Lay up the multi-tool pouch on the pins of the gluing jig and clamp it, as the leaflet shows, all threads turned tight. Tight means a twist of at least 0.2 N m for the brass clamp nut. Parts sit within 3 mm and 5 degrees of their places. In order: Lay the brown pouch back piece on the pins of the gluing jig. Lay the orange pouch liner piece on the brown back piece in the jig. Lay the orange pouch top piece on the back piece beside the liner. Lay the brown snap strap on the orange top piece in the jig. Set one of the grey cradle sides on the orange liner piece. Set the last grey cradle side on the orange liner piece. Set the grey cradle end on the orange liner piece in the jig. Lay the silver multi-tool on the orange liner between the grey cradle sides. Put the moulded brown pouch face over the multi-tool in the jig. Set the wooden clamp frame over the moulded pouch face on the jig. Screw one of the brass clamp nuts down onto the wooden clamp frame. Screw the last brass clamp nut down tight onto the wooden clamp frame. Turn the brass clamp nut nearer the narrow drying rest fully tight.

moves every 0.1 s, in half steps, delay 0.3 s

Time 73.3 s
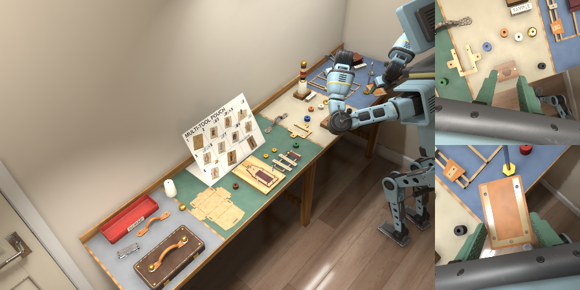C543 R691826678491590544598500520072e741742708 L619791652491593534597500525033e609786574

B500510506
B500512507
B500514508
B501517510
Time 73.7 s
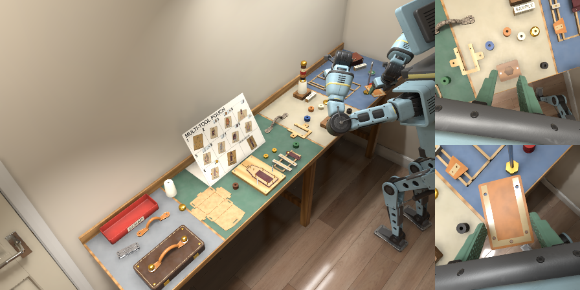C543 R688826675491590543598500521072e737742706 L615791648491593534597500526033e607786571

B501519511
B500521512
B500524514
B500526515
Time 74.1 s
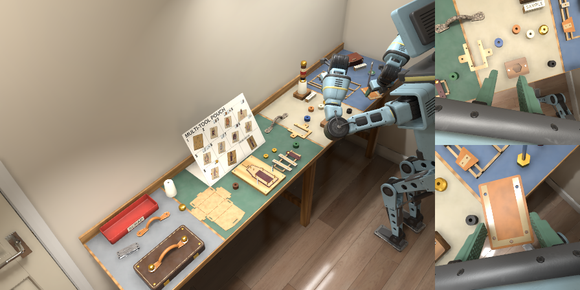C543 R681826671490590543597500524072e731742703 L610791642490593534596500528033e604786565

B500527516
B500529517
B500531518
B500532518
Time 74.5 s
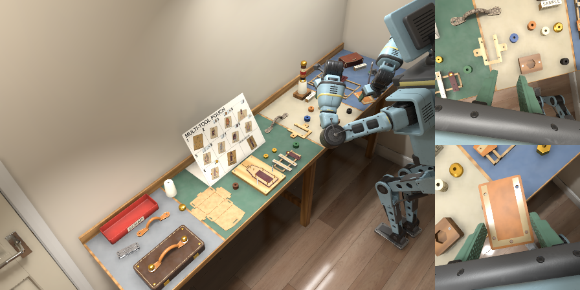C543 R670826661488590543596500528072e718742697 L599791630488593534595500532033e597786553

B500533519
B501535520
B501536521
B500537522
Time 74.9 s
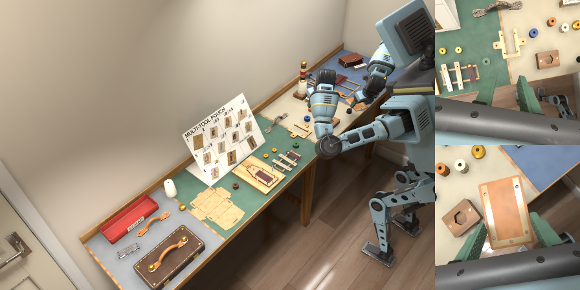C543 R654826647485590542594500534072e698742684 L585791611486593533592500538033e587786533

B500538522
B500539522
B500540523
B500540523
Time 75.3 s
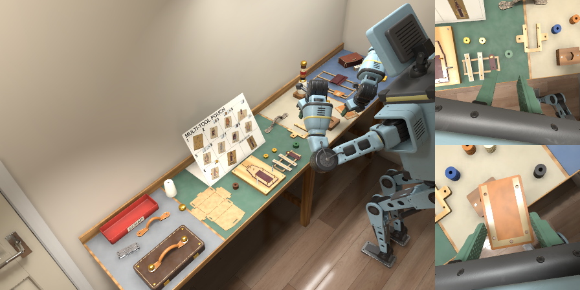C543 R638826632483590541592500540072e680742672 L572791591484593532590500544033e579786513

B500540523
B500540523
B500540523
B500539523
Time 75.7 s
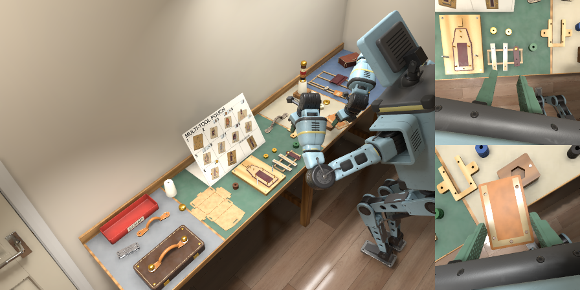C543 R622826614480590540589499546072e661742656 L559791568482593531586500550033e571786491

B500539523
B500539522
B500538522
B500537522
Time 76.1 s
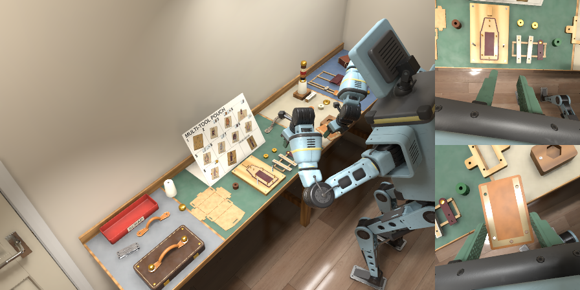C543 R607826595477590538585499552072e643742640 L548791545480593529583500556033e566786469

B500536521
B500535520
B500534519
B500533519
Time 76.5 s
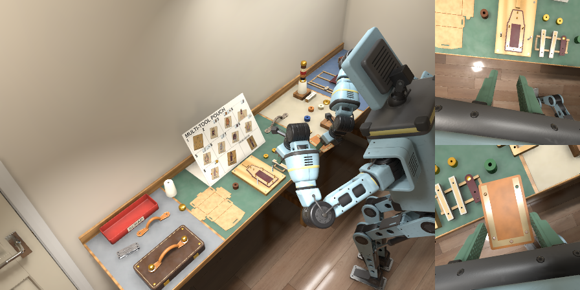C543 R595826576475590537582499558072e628742623 L539791522478593528579500562033e562786448

B501531518
B501529517
B500527516
B500525515
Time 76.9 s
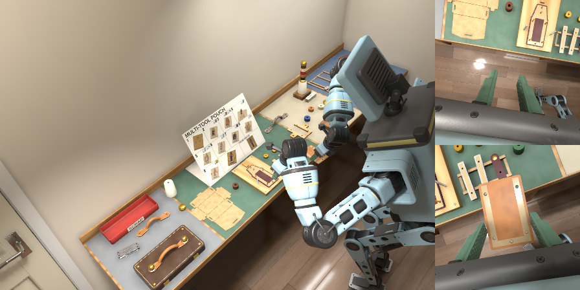C543 R586826560473590535579499562072e618742612 L533791504477593527575500566033e560786433

B500524513
B500522512
B500519511
B500517510
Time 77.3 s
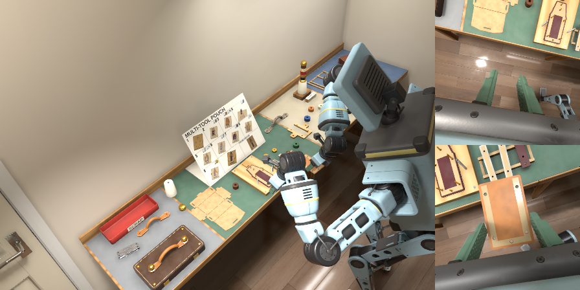C543 R578826545471590534575500566072e606742595 L528791486475593526572500570033e558786414

B500515509
B501512507
B501510506
B500508504
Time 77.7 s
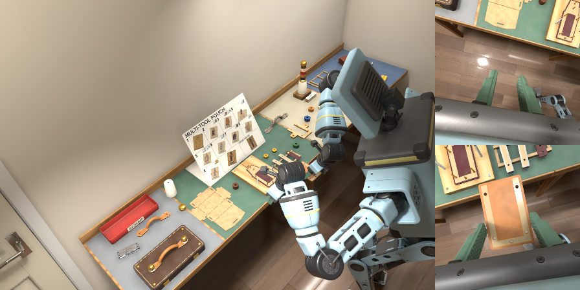C543 R574826535470590533573500568072e600742587 L525791474474593525570500572033e558786404

B500505503
hold
hold
R498500504
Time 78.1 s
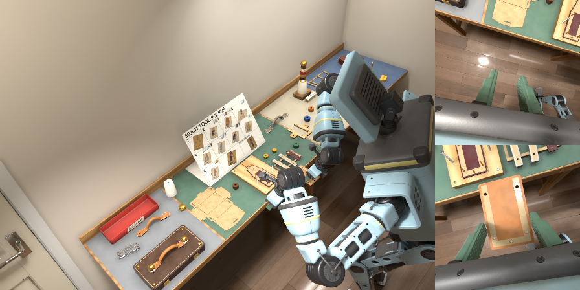C543 R572826531470590532572499569072e597742583 L524791470474593524569500573033e558786400

R483502510
R461506519
R433510532
R414512544
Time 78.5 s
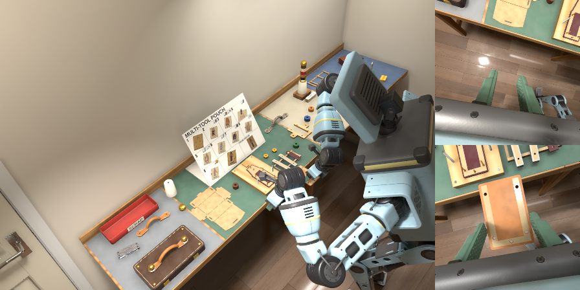C543 R570826531469590532572500569072e597742583 L524791470474593524569500573033e558786399

R405514548500498502500
R403514548e496522516
R403514550
R405518548
